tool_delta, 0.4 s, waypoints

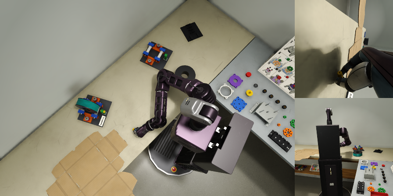R -87 1292 180, -67 68 31, -42 0 -91, 0, tips 13 31 104, 14 48 105, 6 38 52, -9 36 47, -18 35 43. Base. Camera 1305, -1 96 29, 100 1 0

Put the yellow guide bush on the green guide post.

R502500502t501510496i501490496m500499501r500500500l500500500 B500500500
